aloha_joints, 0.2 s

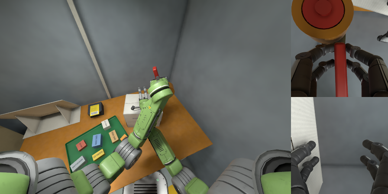R joints -32 -14 27 96 -36 -37 52, 610 24 287, 98 17 -6, 5 1 100, 91, tips 19 -54 146, 18 53 146, -18 53 147, -18 -53 147. L joints -42 9 45 92 7 -110 -18, 583 -87 421, 86 -12 -49, -3 96 -28, 15, tips 19 16 146, 18 -15 145, -18 -14 145, -18 16 146. Torso joints 743. Base. Head 0 48. Camera 110 -1 808, 67 0 -74, 0 -100 0
[-0.726, 0.152, 0.786, 1.612, 0.115, -1.919, -0.307, 0.12, 0.019, 0.016, 0.146, 0.018, -0.015, 0.145, -0.018, -0.014, 0.145, -0.018, 0.016, 0.146, -0.563, -0.238, 0.476, 1.681, -0.634, -0.643, 0.905, 0.72, 0.019, -0.054, 0.146, 0.018, 0.053, 0.146, -0.018, 0.053, 0.147, -0.018, -0.053, 0.147, 0.743, 0.000, 0.000, 0.000, -0.002, 0.837]

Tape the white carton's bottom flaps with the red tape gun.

[-0.673, 0.089, 0.803, 1.671, 0.164, -1.904, -0.310, 0.00, 0.019, -0.017, 0.127, 0.019, 0.029, 0.115, -0.017, 0.027, 0.118, -0.017, -0.029, 0.114, -0.559, -0.246, 0.488, 1.690, -0.614, -0.650, 0.888, 0.73, 0.019, -0.055, 0.146, 0.018, 0.053, 0.146, -0.018, 0.053, 0.146, -0.018, -0.069, 0.143, 0.743, 0.000, 0.000, 0.000, -0.003, 0.836]
